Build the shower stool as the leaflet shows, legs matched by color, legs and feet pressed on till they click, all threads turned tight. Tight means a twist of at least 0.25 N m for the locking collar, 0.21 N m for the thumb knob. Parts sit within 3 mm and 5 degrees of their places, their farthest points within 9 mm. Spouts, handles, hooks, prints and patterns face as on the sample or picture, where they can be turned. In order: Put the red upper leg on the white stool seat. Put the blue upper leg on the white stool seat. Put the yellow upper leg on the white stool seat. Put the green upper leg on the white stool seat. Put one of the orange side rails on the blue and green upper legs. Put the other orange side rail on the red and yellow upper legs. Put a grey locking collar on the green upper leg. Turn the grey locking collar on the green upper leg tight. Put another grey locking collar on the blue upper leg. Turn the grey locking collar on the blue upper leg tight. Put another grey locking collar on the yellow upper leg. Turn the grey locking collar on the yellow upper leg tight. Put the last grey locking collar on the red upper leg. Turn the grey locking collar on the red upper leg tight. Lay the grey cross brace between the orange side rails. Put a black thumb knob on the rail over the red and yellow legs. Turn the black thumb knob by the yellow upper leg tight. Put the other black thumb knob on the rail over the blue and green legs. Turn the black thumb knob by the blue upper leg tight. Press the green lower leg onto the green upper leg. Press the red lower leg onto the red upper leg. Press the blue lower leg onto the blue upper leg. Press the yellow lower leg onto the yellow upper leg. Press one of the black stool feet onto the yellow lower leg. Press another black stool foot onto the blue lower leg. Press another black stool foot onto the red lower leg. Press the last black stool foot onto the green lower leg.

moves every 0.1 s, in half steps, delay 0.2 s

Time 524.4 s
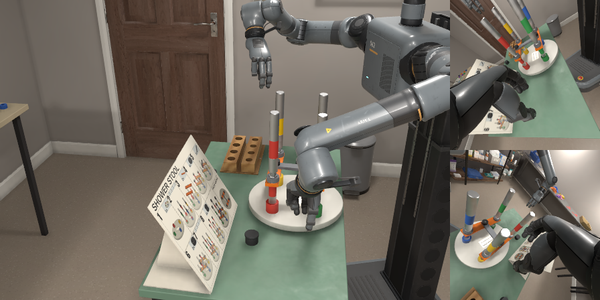C527 R526625617500600499511499401058t517509623i527584625m506584625r487540566e570607709 L545667489500600500515500401049t517486624i526421625m506420624r487459567e621578479

R433580528502510501500
R431580527501510502500
R433580528499510502500
R436582526499512502500
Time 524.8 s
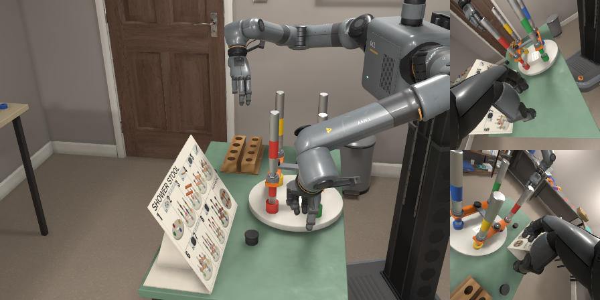C527 R511642623501600500503500400058t517509623i527584625m506584625r487540567e570612707 L545667489500600500515500401049t517486624i526421625m506420624r487459567e621578479

R441584524501512502500
R444586520501510502500
R448590520499510502500
R454596520500510500500
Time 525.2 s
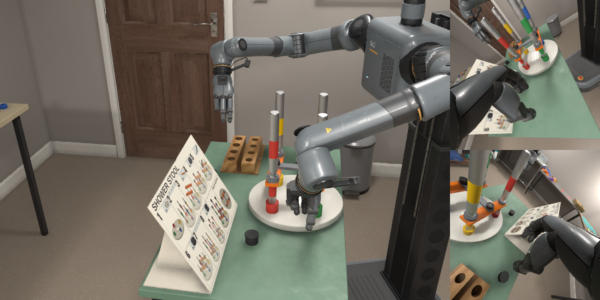C527 R497660629500600500495500400058t517509623i527584625m506584625r487540567e568619703 L545667489500600500515500401049t517486624i526421625m506420624r487459567e621578479

R460598515502510501500
R467602513501510502500
R474602509499510502500e493528467
R483596507499508502500e493524467
